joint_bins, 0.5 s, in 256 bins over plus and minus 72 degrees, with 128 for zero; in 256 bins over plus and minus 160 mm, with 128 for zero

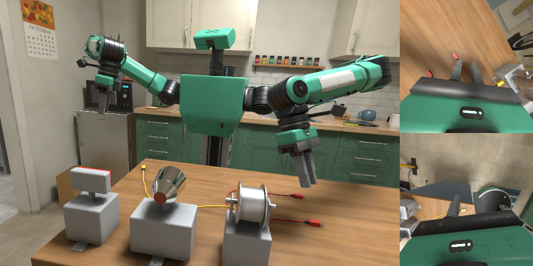R joints 137 49 -124 113 -71 87 -65, 520 -289 213, 8 -16 -98, -88 -48 1, 32. L joints 122 52 -123 107 -98 84 -72, 609 376 126, 24 34 -91, 83 -55 1, 22. Torso joints 564. Base. Camera 1087 255 332, -92 -29 -25, -31 95 6

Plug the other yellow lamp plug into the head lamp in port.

118 104 122 126 133 123 202 74 134 133 126 127 137 146 159 50 129 128 128 128
